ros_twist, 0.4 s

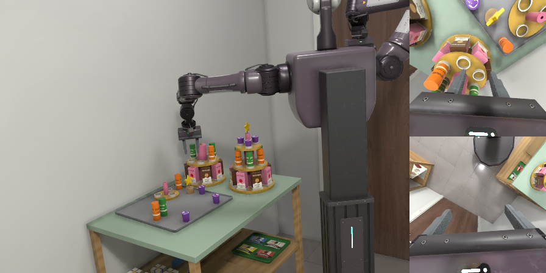R 374 -236 522, 0 0 -100, 0 100 0, 110. L 462 561 184, 20 1 -98, -4 100 0, 48. Base. Camera -1534 467 730, 97 1 -23, -1 -99 -10

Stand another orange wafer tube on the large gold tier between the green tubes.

right_twist: {linear: {x: 0.000, y: 0.000, z: 0.000}, angular: {x: 0.00, y: 0.00, z: 0.00}}
right_gripper: {position: 0.110}
left_twist: {linear: {x: -0.059, y: 0.153, z: -0.132}, angular: {x: -0.01, y: 0.00, z: -0.16}}
left_gripper: {position: 0.048}
cmd_vel: {linear: {x: 0.000, y: 0.000}, angular: {z: 0.000}}
